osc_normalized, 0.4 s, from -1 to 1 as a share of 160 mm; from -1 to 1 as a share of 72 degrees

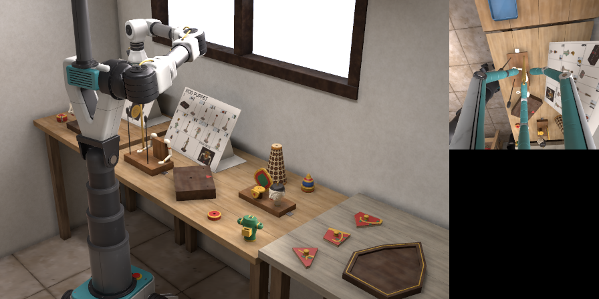R 482 205 310, 0 0 -100, 63 -78 0, 30, tips 0 -21 200, 19 11 200, -19 11 200. Base. Camera -1298 -1364 1104, 77 48 -42, 53 -85 0

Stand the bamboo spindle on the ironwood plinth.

[0.003, 0.001, -0.344, 0.000, 0.000, 0.000, 0.66, 0.000, 0.000, 0.000, 0.000, 0.000, 0.000, 0.000, 0.000, 0.000, 0.000, 0.000, 0.000]
